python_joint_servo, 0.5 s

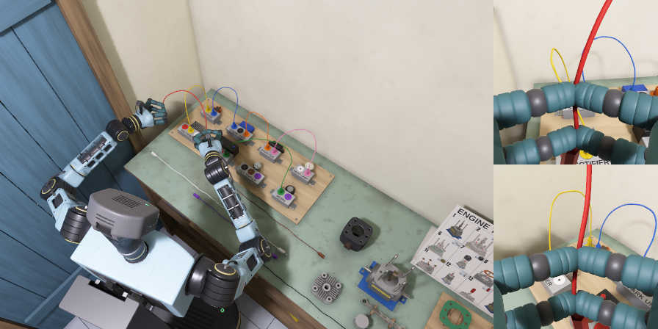R joints 38 10 -44 103 13 -46 111, 598 82 254, 78 59 -21, 61 -79 0, 0, tips 19 -4 109, 19 7 109, -19 4 109, -19 -4 109. L joints 28 58 -22 102 65 -26 89, 652 294 254, 90 -38 -21, -38 -92 0, 0, tips 19 4 109, 19 -6 109, -19 -5 110, -19 5 110. Torso joints 697. Base. Camera -120 -431 1408, 47 23 -85, 39 -92 -3
right.servo_j([0.667, 0.174, -0.767, 1.798, 0.233, -0.810, 1.943])
right.gripper.move(0.000)
right.move_thumb(0.019, -0.004, 0.109)
right.move_index(0.019, 0.007, 0.109)
right.move_middle(-0.019, 0.004, 0.109)
right.move_ring(-0.019, -0.004, 0.109)
left.servo_j([0.480, 1.018, -0.384, 1.774, 1.135, -0.446, 1.551])
left.gripper.move(0.000)
left.move_thumb(0.019, 0.004, 0.109)
left.move_index(0.019, -0.006, 0.109)
left.move_middle(-0.019, -0.005, 0.110)
left.move_ring(-0.019, 0.005, 0.110)
torso.move(0.697)
base.move(0.000, 0.000, 0.000)

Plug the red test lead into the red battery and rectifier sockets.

right.servo_j([0.804, 0.236, -0.906, 1.466, 0.632, -0.463, 1.693])
right.move_thumb(0.019, 0.014, 0.089)
right.move_index(0.019, -0.018, 0.078)
right.move_middle(-0.019, -0.020, 0.077)
right.move_ring(-0.019, 0.020, 0.077)
left.servo_j([0.594, 0.837, -0.496, 1.449, 1.533, -0.393, 1.036])
left.move_thumb(0.019, -0.014, 0.089)
left.move_index(0.019, 0.019, 0.078)
left.move_middle(-0.019, 0.020, 0.077)
left.move_ring(-0.019, -0.021, 0.076)
